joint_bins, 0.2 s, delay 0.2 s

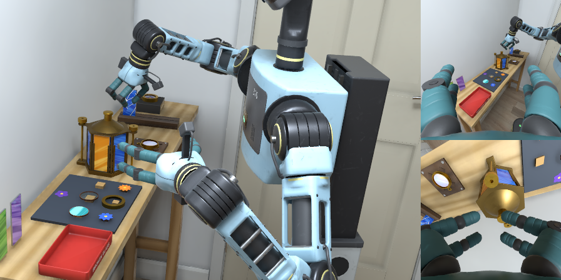R joints 32 76 -18 131 -109 105 167, 411 -353 1059, 27 -19 -94, 59 81 0, 27, tips 19 -22 109, 19 21 109, -19 22 109, -19 -22 109. L joints -5 31 46 127 -56 93 -132, 344 264 1185, 33 -94 -11, -94 -33 -3, 112, tips 19 66 131, 19 -66 131, -19 -66 131, -19 66 131. Torso joints 729. Base. Camera 412 1252 1632, -15 -91 -38, -99 12 10

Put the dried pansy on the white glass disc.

151 101 94 109 110 126 132 60 128 128 128 128 128 128 128 128 128 128 128 128 128 128 128 128 128 128 128 255 128 128 128 128 128 128 128 128 128 128 128 128 128 128 128 128
